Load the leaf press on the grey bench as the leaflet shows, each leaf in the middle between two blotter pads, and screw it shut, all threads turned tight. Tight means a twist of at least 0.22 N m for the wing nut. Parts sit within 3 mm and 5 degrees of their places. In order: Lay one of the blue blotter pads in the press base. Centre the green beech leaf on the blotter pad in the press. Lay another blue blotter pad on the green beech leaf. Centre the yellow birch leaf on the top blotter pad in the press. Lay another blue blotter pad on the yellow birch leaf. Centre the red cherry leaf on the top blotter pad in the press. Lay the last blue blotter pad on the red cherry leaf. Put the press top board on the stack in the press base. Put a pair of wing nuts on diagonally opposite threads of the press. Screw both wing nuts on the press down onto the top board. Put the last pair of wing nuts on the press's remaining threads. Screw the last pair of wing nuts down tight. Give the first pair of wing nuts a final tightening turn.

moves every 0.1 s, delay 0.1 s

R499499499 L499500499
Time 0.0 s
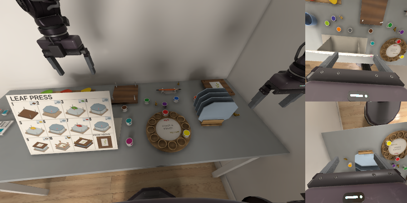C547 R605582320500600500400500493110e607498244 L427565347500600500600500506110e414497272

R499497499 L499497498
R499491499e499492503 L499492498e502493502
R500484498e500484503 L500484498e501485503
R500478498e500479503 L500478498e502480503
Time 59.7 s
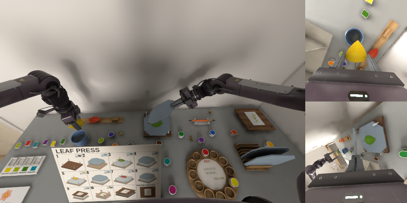C547 R527631358419558497557579477004e609551291 L398640335500600500455500589065e380544268

R497534497516491519500
R499522497510495513500
R499510498505498506500
R499503498502500502500
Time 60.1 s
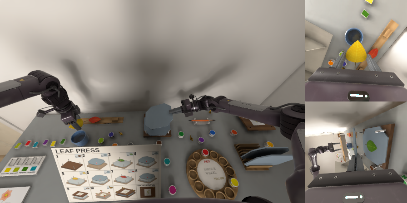C547 R526644358407536496536593500004e606569292 L398640335500600500455500589065e380544268

hold
hold
hold
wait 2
R500505498
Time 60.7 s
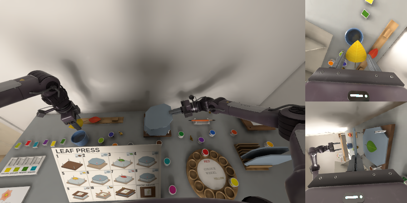C547 R526644358407536497536593501004e605570292 L398640335500600500455500589065e380544268

R500511497
R499518497
R497522498
R496519499
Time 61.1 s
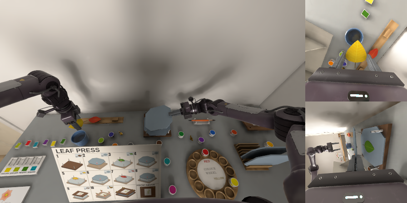C547 R525649357407536497536593501004e603573292 L398640336500600500455500589065e380544268

R496513499
R497508498
R497504498500499500540
R499501499
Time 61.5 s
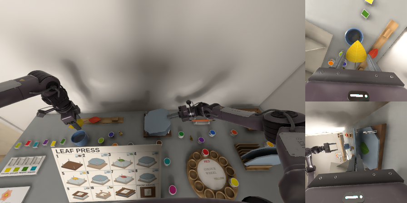C547 R524656357407536497536593501004e600577293 L398640335500600500455500589065e380544268

hold
hold
hold
hold
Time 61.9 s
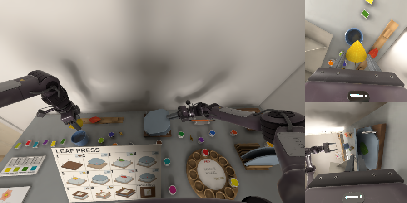C547 R523656357407536496536593501019e599578294 L398640335500600500455500589065e380544268

hold
hold
hold
R501502499500500498500
R501506499501500495500
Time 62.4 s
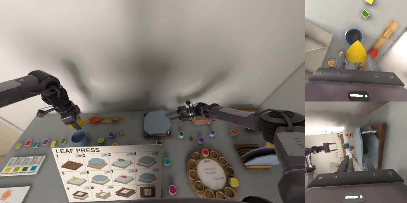C547 R523656357407536496536593501044e599578294 L398640335500600500455500589065e380544268

R501510499501500492500
R503513498500500489500
R505513499500500487500
R507512499501500487500
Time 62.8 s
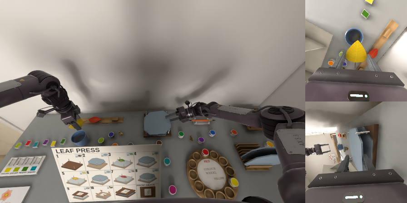C547 R524661357411546496546589502044e598575296 L398640335500600500455500589065e380544268

R509509499501500489500
R511506499500500492500
R510503499500500496500
R507501499
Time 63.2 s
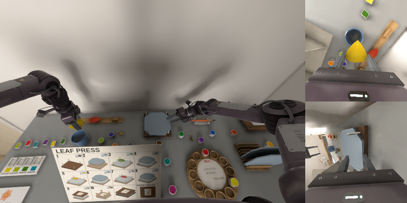C547 R528665357420561497560580502044e598570298 L398640335500600500455500589065e380544268

R504500499
hold
hold
hold
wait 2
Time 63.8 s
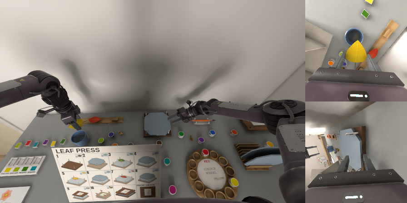C547 R529666357421561497561579502044e598570297 L398640335500600500455500589065e380544268

hold
R499499499
R497499499500500499500
R495499499
R494499499e494499504
R494500498e494500504
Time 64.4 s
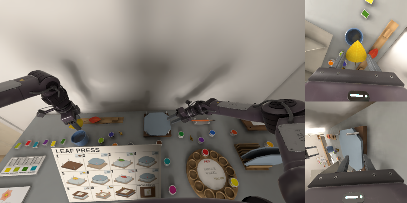C547 R528666357421561497561579502044e597570298 L398640335500600500455500589065e380544268

R496499499
hold
R501498499
R505493499
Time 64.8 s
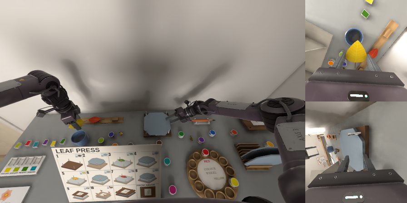C547 R526666357421562497561579502044e597569299 L398640335500600500455500589065e380544268

R511487499500501498500
R517479499499502496500
R522470499496504493500
R529463499490510488500
